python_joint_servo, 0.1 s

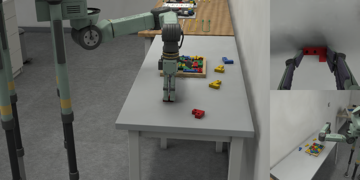R joints -14 95 83 120 82 93 -83, 510 -302 26, 0 0 -100, -41 -91 0, 64. Torso joints 570. Base. Camera 44 -1704 662, 21 90 -39, 97 -23 -2
arm.servo_j([-0.243, 1.665, 1.451, 2.102, 1.427, 1.624, -1.446])
arm.gripper.move(0.064)
torso.move(0.570)
base.move(0.000, 0.000, 0.000)

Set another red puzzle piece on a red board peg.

arm.servo_j([-0.243, 1.666, 1.450, 2.102, 1.426, 1.624, -1.446])
arm.gripper.move(0.059)
